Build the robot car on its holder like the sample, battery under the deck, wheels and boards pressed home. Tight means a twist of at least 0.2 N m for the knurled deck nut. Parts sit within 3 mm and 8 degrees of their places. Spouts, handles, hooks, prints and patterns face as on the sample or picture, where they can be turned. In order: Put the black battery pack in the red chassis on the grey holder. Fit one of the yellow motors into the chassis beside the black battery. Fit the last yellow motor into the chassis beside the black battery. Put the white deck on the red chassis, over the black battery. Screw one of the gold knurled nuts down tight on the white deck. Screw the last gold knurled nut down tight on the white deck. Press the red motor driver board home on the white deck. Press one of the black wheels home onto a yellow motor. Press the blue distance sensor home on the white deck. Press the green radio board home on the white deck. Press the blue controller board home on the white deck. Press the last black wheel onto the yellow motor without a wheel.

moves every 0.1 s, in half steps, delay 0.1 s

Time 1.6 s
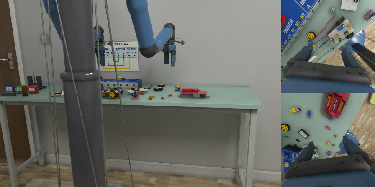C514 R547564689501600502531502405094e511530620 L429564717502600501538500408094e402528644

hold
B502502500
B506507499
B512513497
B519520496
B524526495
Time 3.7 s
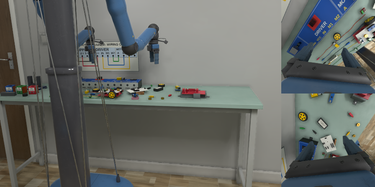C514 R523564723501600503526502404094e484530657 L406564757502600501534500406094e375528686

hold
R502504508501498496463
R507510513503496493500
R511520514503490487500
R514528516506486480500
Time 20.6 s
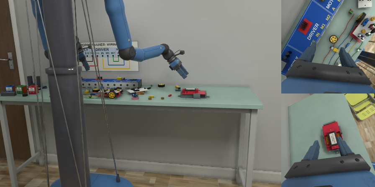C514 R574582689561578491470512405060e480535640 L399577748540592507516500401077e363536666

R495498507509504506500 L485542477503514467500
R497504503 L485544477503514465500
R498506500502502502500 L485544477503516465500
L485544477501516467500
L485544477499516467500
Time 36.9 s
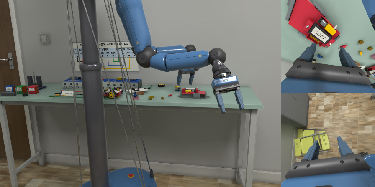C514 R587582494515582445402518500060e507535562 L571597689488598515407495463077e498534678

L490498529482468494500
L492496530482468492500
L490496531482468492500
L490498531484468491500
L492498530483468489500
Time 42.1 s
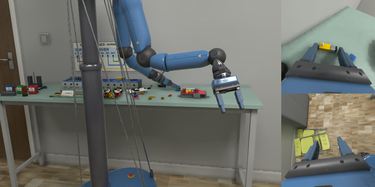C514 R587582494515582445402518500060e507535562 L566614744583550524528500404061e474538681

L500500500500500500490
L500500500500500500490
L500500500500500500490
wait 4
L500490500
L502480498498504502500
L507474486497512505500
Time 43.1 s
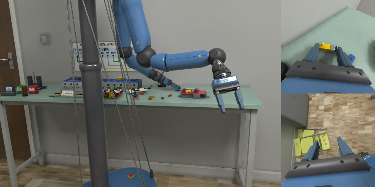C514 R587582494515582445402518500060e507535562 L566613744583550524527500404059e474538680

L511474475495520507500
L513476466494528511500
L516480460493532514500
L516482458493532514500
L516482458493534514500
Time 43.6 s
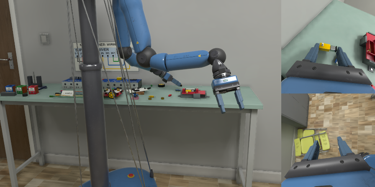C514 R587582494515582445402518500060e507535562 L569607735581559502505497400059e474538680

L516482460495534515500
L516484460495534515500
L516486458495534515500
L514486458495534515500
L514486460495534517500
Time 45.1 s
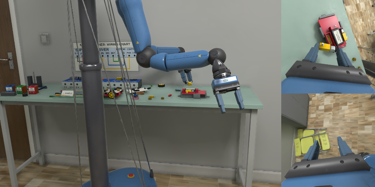C514 R587582494515582445402518500060e507535562 L580596701511585448427472438059e504531695

L511494467503530516500
L509498474505526513500
L506502480504520509500
L505504487503512505500
L502506491502514500500
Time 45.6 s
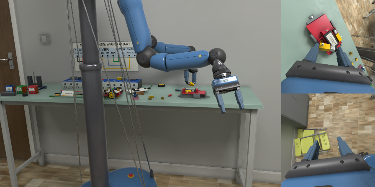C514 R588582494515582445402518500060e507535562 L582596695492586450418465454059e514526695

L501504496496542480500
L500502500491576459500
L500500500489592449500
L498500500489594447500
L500498500489594447500
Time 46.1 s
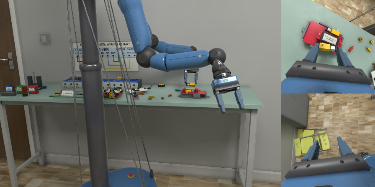C514 R587582494515582445402518500060e507535562 L583597694489587451401493509059e517524695

L500498500489594447500
L500500500489594447500
L498500500489594447500
L498500500489594447500
L500500500489594447500
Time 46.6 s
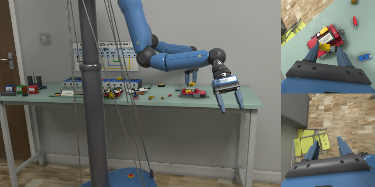C514 R587582494515582445402518500060e507535562 L583597694489587452462541583059e517525695

L500498500489594447500
L500498500489594447500
L500500500489594447500
L500500500489594447500
L500498500489596447500
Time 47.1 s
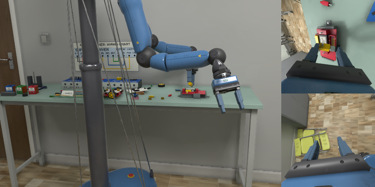C514 R587582494515582445402518500060e507535562 L583597694489587451559545567059e517525695

L500498500489594447500
L500500500489594447500
L498500500489590449500
L498500500491572459500
L500500500494550473500
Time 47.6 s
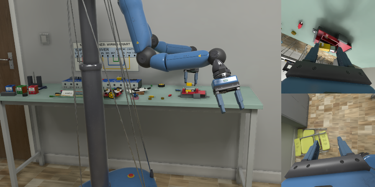C514 R587582494515582445402518500060e507535562 L583597694489587451599512499059e517525695

L500498500497528484500
L500498500498514492500
hold
hold
hold
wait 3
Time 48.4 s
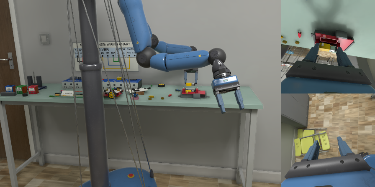C514 R587582494515582445402518500060e507535562 L583597694489587451598501479059e517524695

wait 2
L500510500500500498500
L498518500
L498520500
L500518500
L502516500500500500500
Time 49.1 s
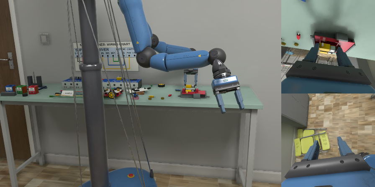C514 R587582494515582445402518500060e507535562 L582601694490587451598500479059e517524696

L500512500
L500512500
L498514500
L500512500
L500510500
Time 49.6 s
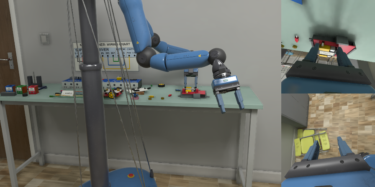C514 R587582494515582445402518500060e507535562 L582605694490587451598500479059e520522697

hold
hold
L500502500500500500510
L500500500500500500506
hold
hold
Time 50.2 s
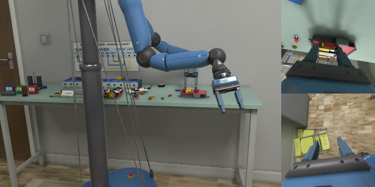C514 R587582494515582445402518500060e507535562 L583605694489586451598501479059e521522697

hold
hold
hold
L498490502
L499478504
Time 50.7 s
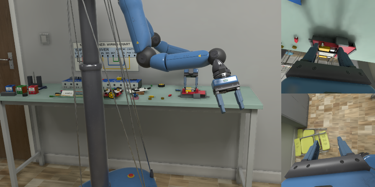C514 R587582494515582445402518500060e507535562 L583605694489587451598500479065e521522697

L497464507500500498500
L491450506
L473438500501500496500
L462432494503500493500
L455434489503500493500
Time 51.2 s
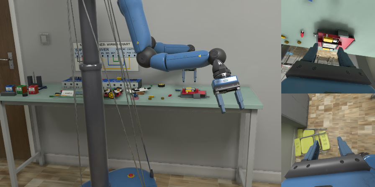C514 R588582494515582445402518500060e507535562 L578591695493588452598497480065e508529693

L457442489503500493500
L461460490503500493500
L468476493501502496500
L480492494502502498500
L491504496500500498500
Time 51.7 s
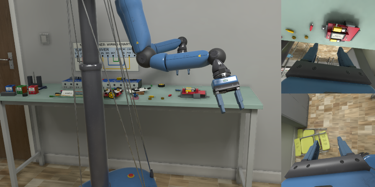C514 R587582494515582445402518500060e507535562 L569581693497589455597492479065e498534689

hold
L498502500
hold
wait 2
B499501504
B497502512
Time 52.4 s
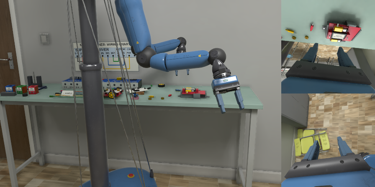C514 R587582494515582445402518500060e507535562 L568582693498589454597491479065e496534688

B495503521
B494503529
B492504536
B490506543
B489507550
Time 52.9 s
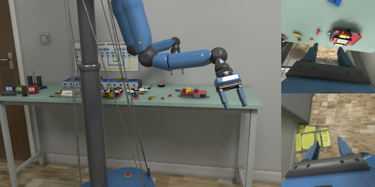C514 R597582509520582447402518490060e510535570 L557582705503589454599492489065e483534694

B488507557
B486507563
B485508568
B484508572
B483509576
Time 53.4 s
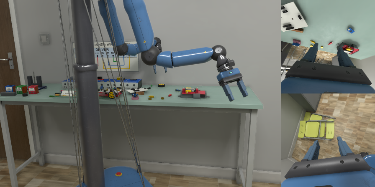C514 R610582542531582452406517470060e513535582 L530582725512589456599492510065e463534699

B482509579
B482509580
B482509581
B482510581
B482510581
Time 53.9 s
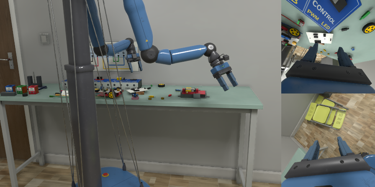C514 R616582593544582463420518443060e512535602 L486582744525589461592491539065e429534699

B482509579
B483509577
B484508573
B485508569
B485508564
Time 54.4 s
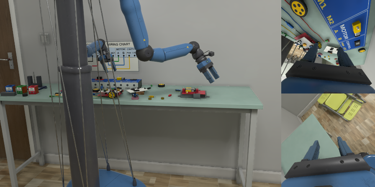C514 R608581643553582478440518422060e505535621 L438582749535589470576491565065e398534689

B487507559
B489506553
B490505545
B491505538
B493504531
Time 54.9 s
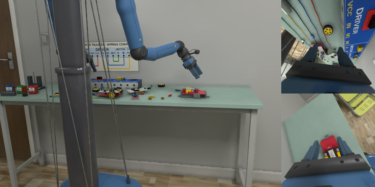C514 R592581677556582490458518411060e497535633 L404582744541589479560491579065e377534676

B496503523
B497502514
hold
hold
hold
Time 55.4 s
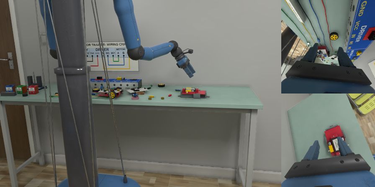C514 R585581687557582494465518408060e493535637 L392582740542589482554491584065e371534671

hold
hold
hold
R487496505500498500534
R470496513498494498500
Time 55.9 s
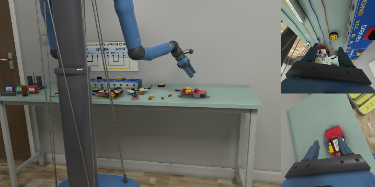C514 R585582687557582494465518408060e493535637 L393582740542589482554492584065e371534671

R443502522495486495500
R421508531492480493500
R408512538492476493500
R402516541492474491500
R399520544492472491500
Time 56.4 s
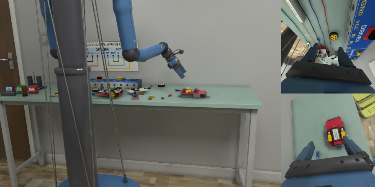C514 R569583694561579498479514403094e484537632 L393582740542589482554492584065e371534671

R399520544492472491500
R401522544494472489500
R400524542496472489500
R401526544496472491500
R401526544496472491500
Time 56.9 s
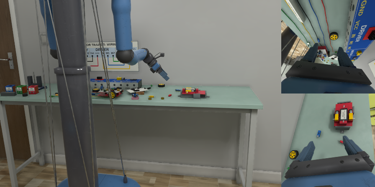C514 R541588706568573510506508401094e478538624 L393582740542589482554492584065e371534671

R401528544496474489500
R401528544498474488500
R403530545498472490500
R409532542500474490500
R424530535500480492500
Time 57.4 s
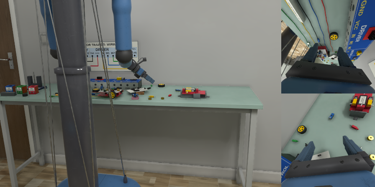C514 R514596718571566526532502405094e477538626 L393582740542589482554492584065e371534671

R438526527501484494500
R461522519499488496500
R480516510
R493510504500498500500
R498502500
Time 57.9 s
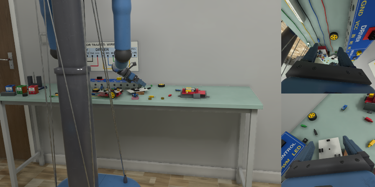C514 R499603725571561535544500410094e475537632 L393582740542589482554491584065e371534671

hold
hold
hold
hold
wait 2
R507512503
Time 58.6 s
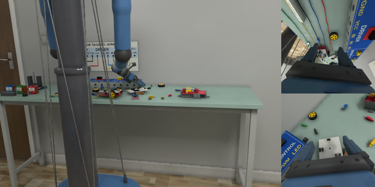C514 R499603725571561535545500411094e475537632 L393582740542589482554491584065e371534671

R511524504500500502500
R511528506
R509530506
R507526503
R504518501
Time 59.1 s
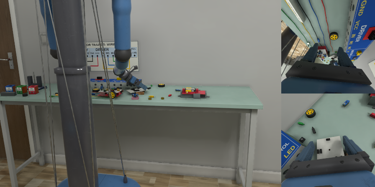C514 R502610726570562535545500411094e474537635 L393582740542589482554491584065e371534671

R504510501
hold
hold
R500500498500500500460
R500500498500500500460
R500500500500500500460
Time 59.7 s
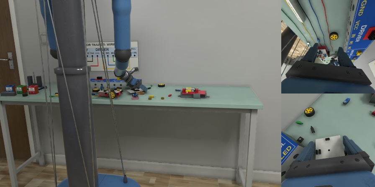C514 R502612726570562535545500411094e474537637 L393582740542589482554491584065e371534671

hold
R500500500500500500460
R500500500500500500490
R500500500500500500490
R500500500500500500490
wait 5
R500490500
R503480497
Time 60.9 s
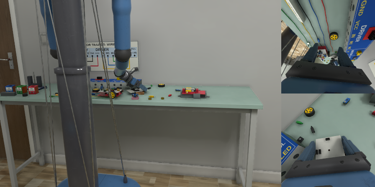C514 R502611726570562535545500410085e474537637 L393582740542589482554491584065e371534671

R521474492500506500500
R540470485500512500500
R564468476500516500500
R584468470500520500500
R591470466500524498500
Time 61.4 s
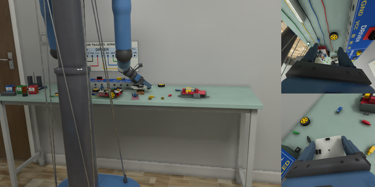C514 R513604722573562528536500407085e476537632 L392582740542589482554491584065e371534671

R593472466500526498500
R595474466500526500500
R595474466500526500500
R596476463500526498500
R596478463500526498500
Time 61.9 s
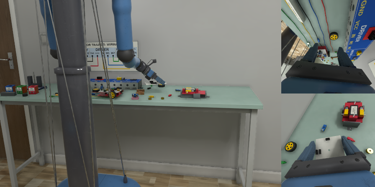C514 R539597713578562510513500401085e479537631 L393582740542589482554491584065e371534671

R594480464500526500500
R595482466500524500500
R591484466500524500500
R586488470500524498500
R572494472500520498500
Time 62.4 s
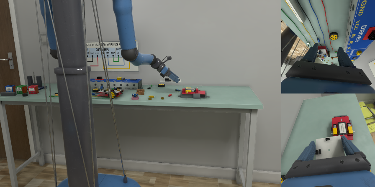C514 R565592703578562492490500401085e484536637 L393582740542589482554491584065e371534671

R555498478500514500500
R534504487500510500500
R517506494
R506504499
R502500500
